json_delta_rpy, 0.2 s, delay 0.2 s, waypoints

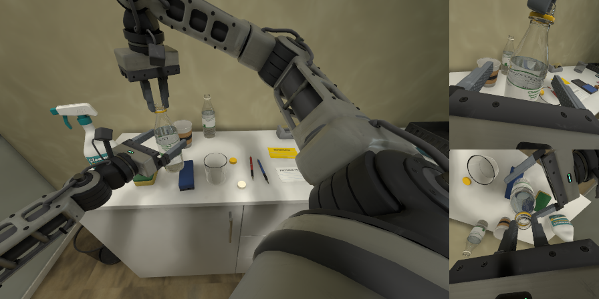R 484 -233 294, 17 -1 -99, 6 100 0, 25. L 483 -229 193, 26 -97 0, -97 -26 -1, 110. Camera 99 -64 444, 54 -58 -61, -73 -68 0

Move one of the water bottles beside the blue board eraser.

{"right": {"position": {"x": -2.5, "y": 12.6, "z": 1.5}, "rotation": {"roll": 0.0, "pitch": 0.0, "yaw": 2.2}, "grip": 0.00}, "left": {"position": {"x": -0.3, "y": 0.3, "z": 0.9}, "rotation": {"roll": 0.2, "pitch": 0.1, "yaw": -0.3}, "grip": 0.62}}
